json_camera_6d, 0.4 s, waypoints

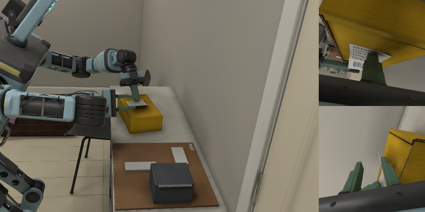R -114 -17 1399, 94 -6 35, 3 100 7, 36. L -101 -34 1508, 25 93 -27, 91 -12 41, 0. Base. Camera 717, 8 -90 -43
{"right": {"position": [-0.114, -0.017, 1.399], "rotation": [0.350, 0.056, -0.935, 0.034, 0.997, 0.072], "gripper": 0.036}, "left": {"position": [-0.101, -0.034, 1.508], "rotation": [-0.345, 0.345, 0.873, 0.905, -0.123, 0.407], "gripper": 0.000}, "base": [0.000, 0.000, 0.000]}

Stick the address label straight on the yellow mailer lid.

{"right": {"position": [-0.133, -0.042, 1.339], "rotation": [0.350, 0.054, -0.935, 0.041, 0.996, 0.073], "gripper": 0.036}, "left": {"position": [-0.102, -0.031, 1.509], "rotation": [-0.348, 0.340, 0.874, 0.905, -0.120, 0.407], "gripper": 0.001}, "base": [0.000, 0.000, 0.000]}
